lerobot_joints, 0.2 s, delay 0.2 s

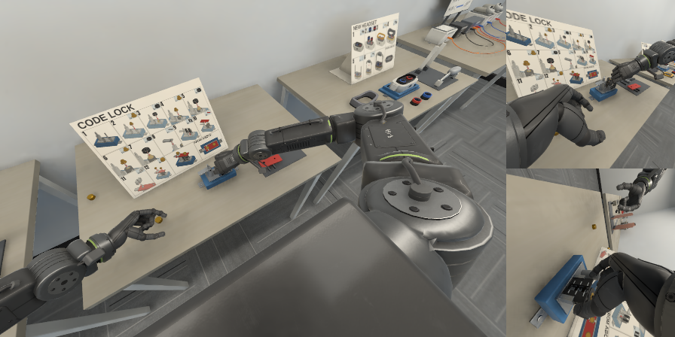R joints 63 58 -93 112 55 -23 -36, 494 -137 77, 58 0 -81, -2 100 -1, 35, tips 12 6 105, 13 72 105, 6 37 62, -9 34 55, -18 32 49. L joints 75 69 -115 125 72 -4 52, 374 103 123, -26 -72 -64, -94 34 0, 25, tips 13 -14 104, 13 -66 106, 5 -36 62, -9 -34 56, -18 -33 50. Torso joints 760. Base. Camera 114 -37 619, 48 -29 -83, -52 -86 0
{"right_j1.pos": 63.0, "right_j2.pos": 57.7, "right_j3.pos": -93.5, "right_j4.pos": 112.0, "right_j5.pos": 54.8, "right_j6.pos": -23.1, "right_j7.pos": -36.4, "right_grip.pos": 44, "right_thumb_x.pos": 12.4, "right_thumb_y.pos": 6.1, "right_thumb_z.pos": 104.6, "right_index_x.pos": 12.9, "right_index_y.pos": 71.5, "right_index_z.pos": 105.4, "right_middle_x.pos": 5.6, "right_middle_y.pos": 36.7, "right_middle_z.pos": 62.2, "right_ring_x.pos": -8.7, "right_ring_y.pos": 34.5, "right_ring_z.pos": 55.0, "right_little_x.pos": -18.2, "right_little_y.pos": 32.5, "right_little_z.pos": 49.3, "left_j1.pos": 75.4, "left_j2.pos": 68.8, "left_j3.pos": -115.1, "left_j4.pos": 125.0, "left_j5.pos": 72.2, "left_j6.pos": -3.6, "left_j7.pos": 51.5, "left_grip.pos": 31, "left_thumb_x.pos": 12.5, "left_thumb_y.pos": -13.6, "left_thumb_z.pos": 104.4, "left_index_x.pos": 12.9, "left_index_y.pos": -65.6, "left_index_z.pos": 105.7, "left_middle_x.pos": 5.1, "left_middle_y.pos": -36.2, "left_middle_z.pos": 62.0, "left_ring_x.pos": -8.6, "left_ring_y.pos": -33.5, "left_ring_z.pos": 55.6, "left_little_x.pos": -18.1, "left_little_y.pos": -33.2, "left_little_z.pos": 49.8, "t1.pos": 760.1, "forward.pos": 0.0, "left.pos": 0.0, "turn_left.pos": 0.0}

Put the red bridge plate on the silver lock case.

{"right_j1.pos": 66.2, "right_j2.pos": 59.2, "right_j3.pos": -92.9, "right_j4.pos": 115.0, "right_j5.pos": 58.0, "right_j6.pos": -25.8, "right_j7.pos": -36.9, "right_grip.pos": 44, "right_thumb_x.pos": 12.3, "right_thumb_y.pos": 6.0, "right_thumb_z.pos": 104.7, "right_index_x.pos": 13.0, "right_index_y.pos": 71.7, "right_index_z.pos": 105.4, "right_middle_x.pos": 5.6, "right_middle_y.pos": 36.8, "right_middle_z.pos": 62.5, "right_ring_x.pos": -8.7, "right_ring_y.pos": 33.4, "right_ring_z.pos": 55.8, "right_little_x.pos": -17.8, "right_little_y.pos": 32.4, "right_little_z.pos": 48.9, "left_j1.pos": 75.4, "left_j2.pos": 68.9, "left_j3.pos": -115.1, "left_j4.pos": 125.0, "left_j5.pos": 72.2, "left_j6.pos": -3.6, "left_j7.pos": 51.5, "left_grip.pos": 31, "left_thumb_x.pos": 12.6, "left_thumb_y.pos": -13.2, "left_thumb_z.pos": 104.4, "left_index_x.pos": 12.9, "left_index_y.pos": -65.7, "left_index_z.pos": 105.7, "left_middle_x.pos": 5.1, "left_middle_y.pos": -36.2, "left_middle_z.pos": 62.1, "left_ring_x.pos": -8.7, "left_ring_y.pos": -33.6, "left_ring_z.pos": 55.0, "left_little_x.pos": -17.9, "left_little_y.pos": -33.2, "left_little_z.pos": 49.7, "t1.pos": 760.1, "forward.pos": 0.0, "left.pos": 0.1, "turn_left.pos": 0.0}
